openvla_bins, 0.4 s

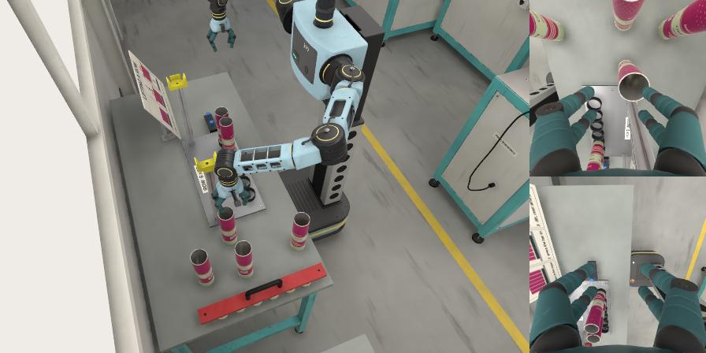R -193 -596 1672, 0 59 81, 93 -29 21, 59, tips 19 -38 131, 19 38 131, -19 38 131, -19 -38 131. L -113 88 1275, 0 57 82, -93 30 -20, 61, tips 19 39 130, 19 -39 131, -19 -38 131, -19 38 131. Base. Camera 2079, 0 -59 -81

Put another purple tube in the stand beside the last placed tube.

128 128 128 128 128 128 136 128 128 128 128 128 128 128 128 128 128 128 128 118 142 137 128 128 128 140 128 128 128 128 128 128 128 128 128 128 128 128 128 128 128
